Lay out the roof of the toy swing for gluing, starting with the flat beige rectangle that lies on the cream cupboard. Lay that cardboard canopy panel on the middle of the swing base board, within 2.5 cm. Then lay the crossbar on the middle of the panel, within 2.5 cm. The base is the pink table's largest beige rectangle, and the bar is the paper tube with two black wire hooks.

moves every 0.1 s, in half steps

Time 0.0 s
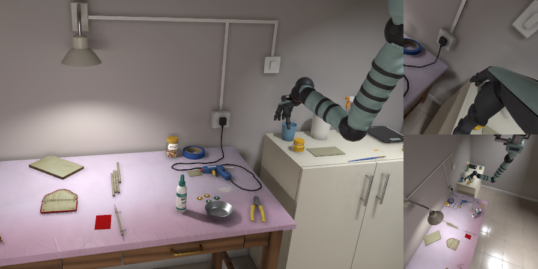C522 R604659685500600500473500596096t515488623i526605624m505606625r484606622l460602603e646625586

hold
Rm500498500
Rm500481499r501490501l500498501
Rm500456485r504458494l505476507
Rm500445462r505437467l511447495
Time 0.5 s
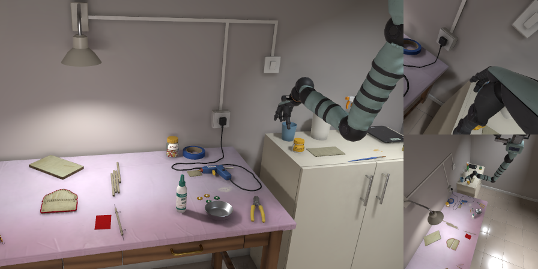C522 R604659685500600500473500596086t515488623i526605624m505572617r487577620l464587609e646625586

Ri500499500m500459456r503449447l512440467
Rm500483469r501478457l507462454
Rm500496487r500496479l501490466
Ri500501500m500499494r500499493l499502485
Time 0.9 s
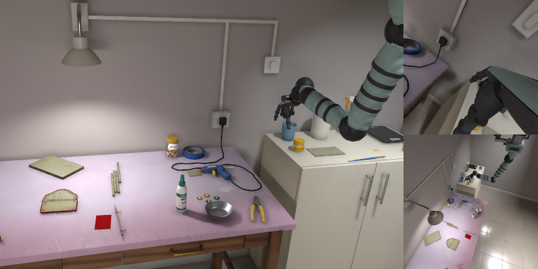C522 R604659685500600500473500596071t515488623i526604625m505544578r489539570l473537564e646625586

Rm500500496r500500495l500501494
R499492517503500502500m500500497r500501497l500500496
R497480543508500503500
R496468568514498505500
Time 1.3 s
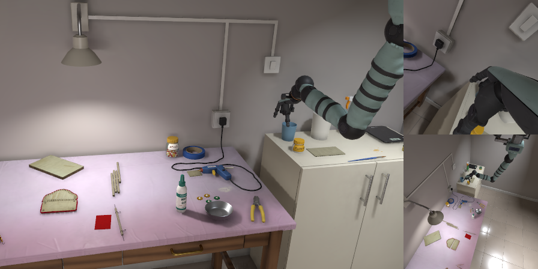C522 R603656691498600504472496596072t515488623i526605625m505544575r489540566l473538559e645624589

R495458582516498509500
R500454583516496512500
R500450583515494514500
R501454574513492515500
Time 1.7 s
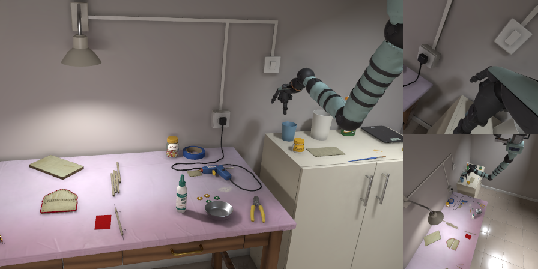C522 R602646710489598515470483594072t515488623i526605625m505544575r489540566l473538559e646620600

R505452566512490517500
R510454553508490519500
R512456544504488518500
R516458532501486518500
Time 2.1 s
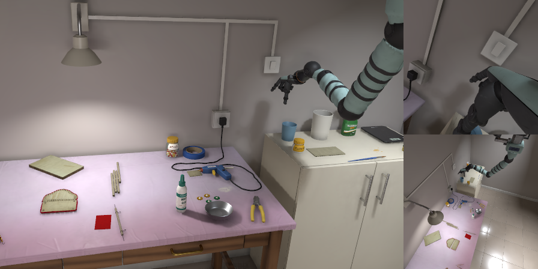C522 R604635721475595518465474590072t515488623i526605625m505544575r489540566l473538559e651614612

R521460521498486519500
R528466509494486518500
R530468500492484517500
R525476497493488512500
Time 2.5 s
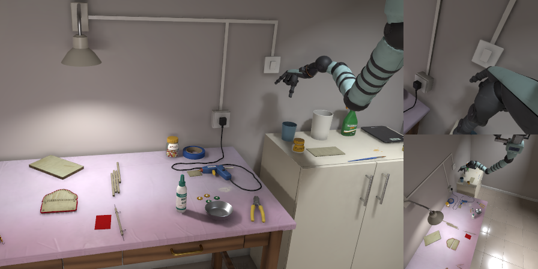C522 R609628723462592511459472587072t515488623i526605625m505544574r489540566l473538559e658608622

hold
R500500497499498502500
hold
hold
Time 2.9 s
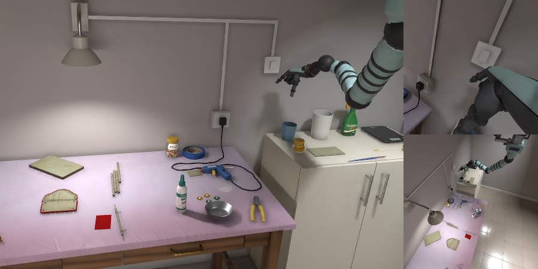C522 R610627722460591510458473587072t515488623i526605625m505544574r489540566l473538559e660606624

B496498494
B486494480
B473489463
B462486449
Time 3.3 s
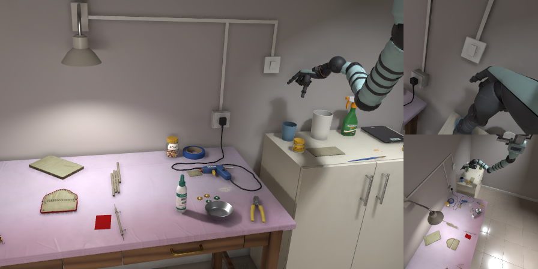C522 R628627719461591513465473590072t515488623i526605625m505544574r489540566l473538559e668606619

B456484442
B456484441
B462486448
B472489462
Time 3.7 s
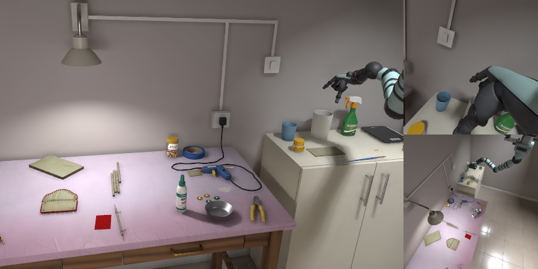C522 R665627706464591519481473594072t515488623i526605625m505544574r489540566l473538559e689606600

B485494480
hold
hold
hold
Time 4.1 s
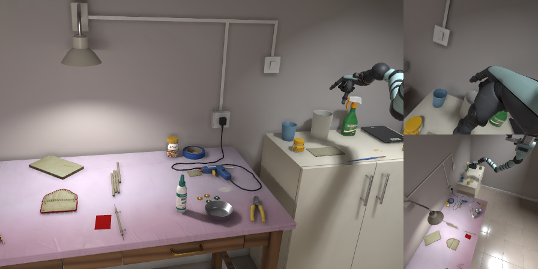C522 R669627704464591520483473595072t515488623i526605625m505544574r489540566l473538559e692606596

hold
hold
hold
R500504500
R500512500e500512500
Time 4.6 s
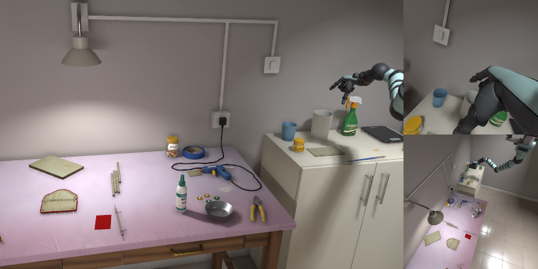C522 R669628704464591520483473595072t515488623i526605625m505544574r489540566l473538559e692606596

R500524500e500526500
R500536500e500536500
R500544500e498542499
R500550500e500544497
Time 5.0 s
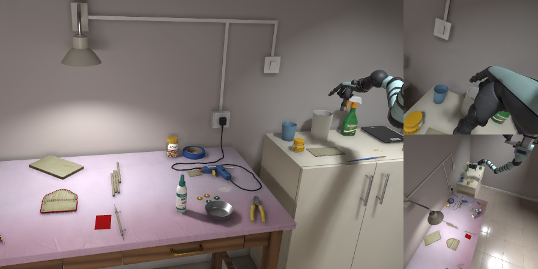C522 R669635704464591520483473595072t515488623i526605625m505544574r489540566l473538559e692613596

R500550500e500544497
R500542500e498542499
R498540499e500542500
R500540500e500542500
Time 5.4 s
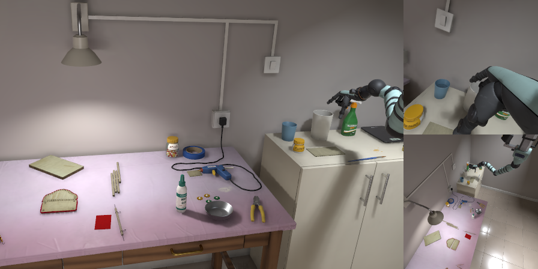C522 R669647704464591520483473595072t515488623i526605625m505544574r489540566l473538559e692623595

R500542500e500542500
R500540500e500542500
R500540500e500542500
R500542500e500542500
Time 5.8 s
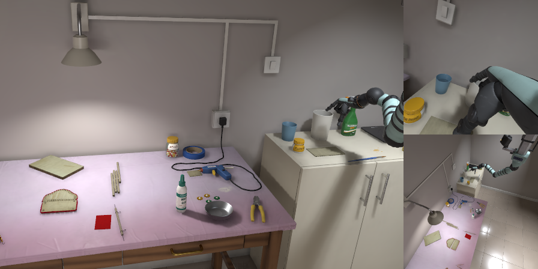C522 R669656704464591520483473595072t515488623i526605625m505544574r489540566l473538559e692632595

R500540500e500542500
R500542500e500542500
R500542500e500542500
R500542500e500542500
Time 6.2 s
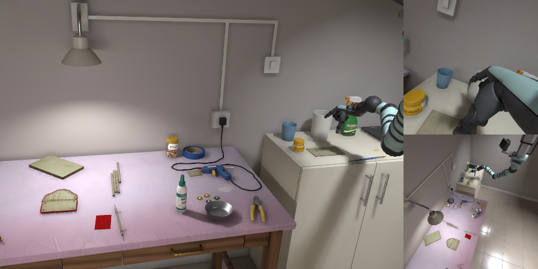C522 R669665704464591520483473595072t515488623i526605625m505544574r489540566l473538559e692642595

R500536500e502540501
R500526500e502536504
R500512500e502520504
hold
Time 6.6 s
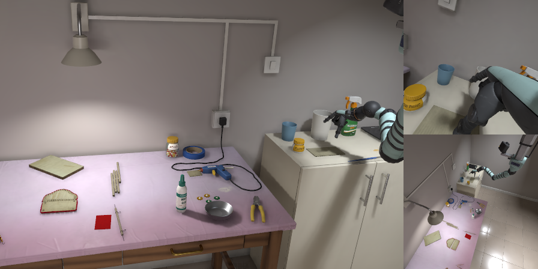C522 R669670704464591520483473595072t515488623i526605625m505544574r489540566l473538559e692649596

hold
hold
hold
R500502500
R500514503493500500500
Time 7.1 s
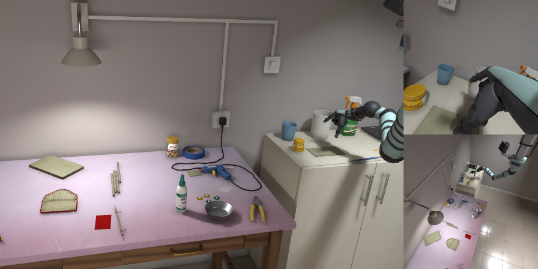C522 R669670704464591519483473595072t515488623i526605625m505544574r489540566l473538559e692649596

R499538504480500500500
R498554506472500501500
R496566502470500500500
R494568498473500499500
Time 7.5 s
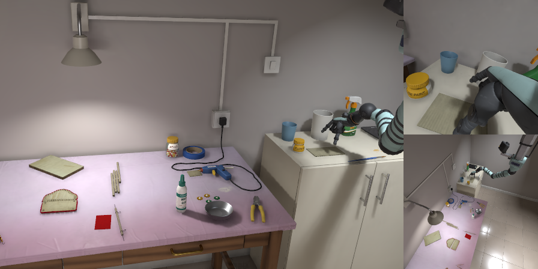C522 R669681704464593502482491598072t515488623i526605625m505544574r489540566l473538559e693643602

R495564496480500500500
R498556496487500497500
R501548496
R500536497498500499500
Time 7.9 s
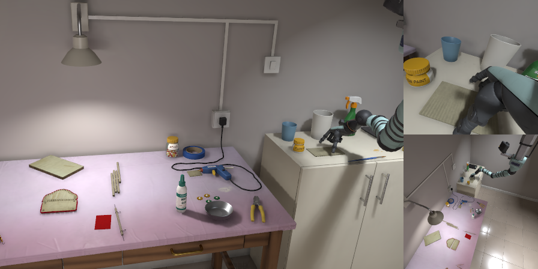C522 R668694703465593492482502598072t515488623i526605625m505544574r489540566l473538559e692641604

R501528498
R500522500
R500518500
R500514500
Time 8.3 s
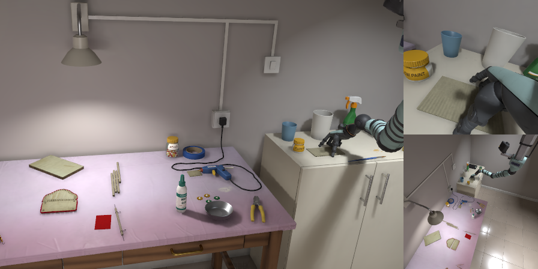C522 R668699702465593492482502598072t515487623i526605625m505544574r489540566l473538559e691641604

hold
hold
hold
R498500499t499505501i500497501
Rt499508502i499493501
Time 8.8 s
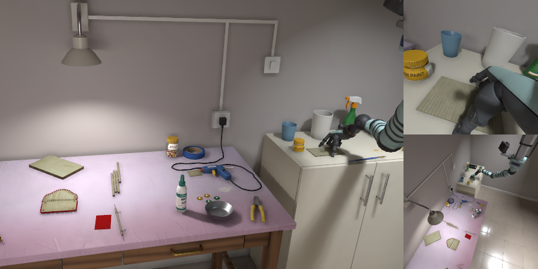C522 R668699703465593492482502598071t515488623i526604625m505544574r489540566l473538559e691641604

R498498499t499511502i499490501
Rt500513501i499489500
Rt500513499i499489498
R501502498t500508500i500498500
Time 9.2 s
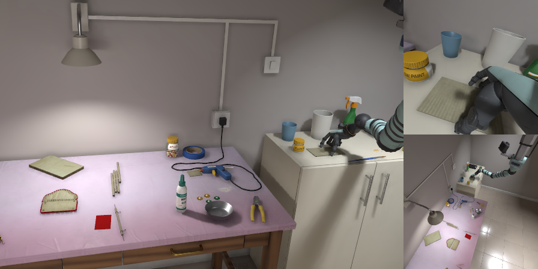C522 R668698703465593492482502598054t516499624i525592624m505544574r489540566l473538559e691641604

R500502500t499506502i500495502m500500498r500500498l500500499
Rt499504502m500500497r500500497l500500497
R500502497t499511501i499489500m500500497r500500497
Rm500500497r500500497l500500498
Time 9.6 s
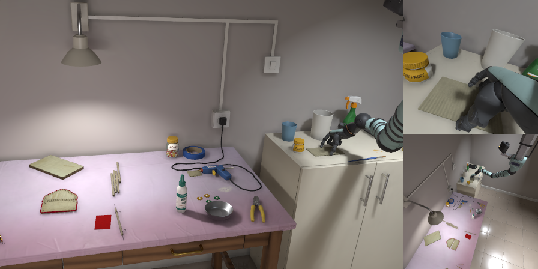C522 R668698703465593492482502598051t515501625i524590626m505544572r489540564l473538557e691641604

Rm500500497r500500497l500501498
Rt500510500i499490499m500500497
Rt500512500i499489499m500500497r500501498l500501498
Rt500513500i499488499m500500497r500501498l500501498
Rt500512500i499488500m500500497r500501497l500501498
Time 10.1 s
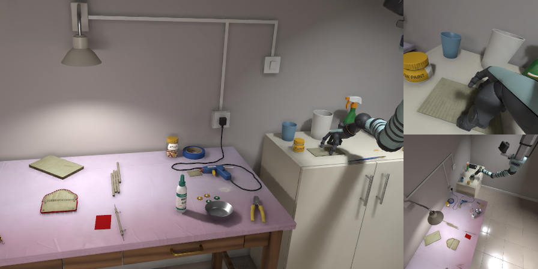C522 R668697703465593492482502598046t516504624i524587625m505544567r489541560l473539554e691641604

Rt500512500i499489499m500500497l500501498
Rr500501498l500501498
R500504497m500501498r500501498
Rl500500499
R500502497
hold
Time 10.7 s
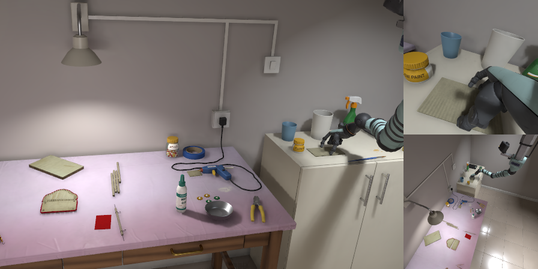C522 R668697703465593492482502598047t515505624i524588625m505545563r488542556l472540551e691641604

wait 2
R500498500
R500490500
R500482500
R500478500
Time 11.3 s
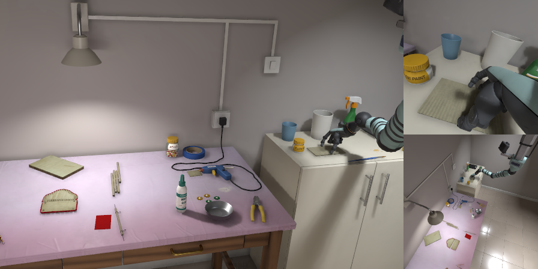C522 R668695703465593492482502598047t514505624i524587625m505545563r488542556l472540551e692641604

R500472500
R499464502
R499454504503506500500
R500448507504512498500
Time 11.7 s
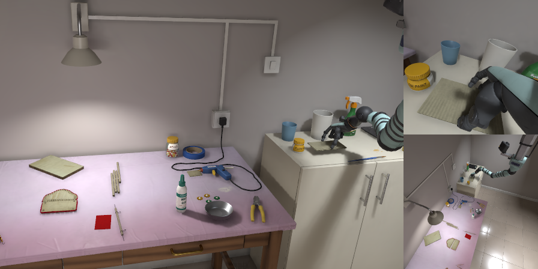C522 R668687703465594494484501599047t514505624i524587625m505545563r488542556l472540551e692641604

R500452503507520498500
R502458501508528499500t503511500m500500499r500501499
R499470492510532500500
R501476486512532501500
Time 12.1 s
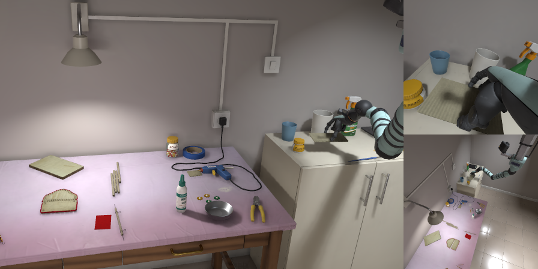C522 R668678704466594506504495600047t516504624i524587625m505545563r488543555l472540551e688648598

R502480474510532503500
R503482467509532504500
R500482460510528507500
R503484460507524508500
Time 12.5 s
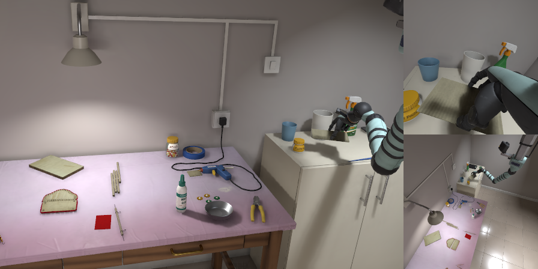C522 R669674697466591521527488596047t516504624i524587625m505545562r488543555l472540551e682658584

R504490475504514505500
R500496493
hold
hold
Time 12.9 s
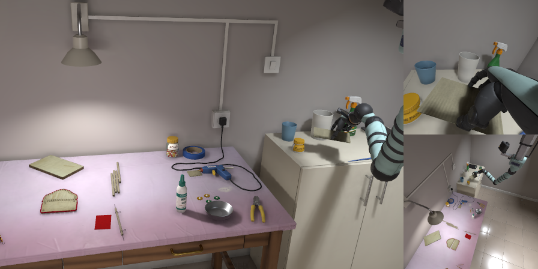C522 R669672694465590525533487593047t516504624i524587625m505545562r488543555l472540551e681661580

hold
B500502500
B499505500
B498509500
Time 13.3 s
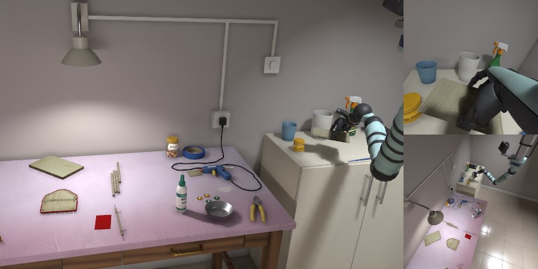C522 R668672694465590525533487593047t516504624i524587625m505545562r488543555l472540551e680661580

B496513499
B495516498
B495520498
B494523499
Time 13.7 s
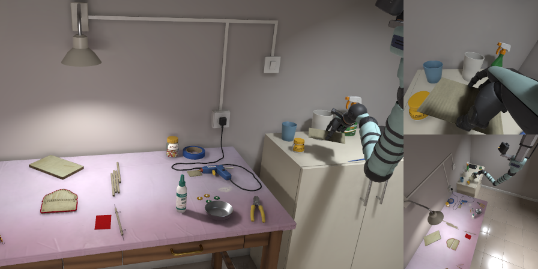C522 R661672692465590525534487593047t516504624i524587625m505545562r488543555l472540551e673661578

B493527499
B492530498
B491533497
Rt500512500 B490536497
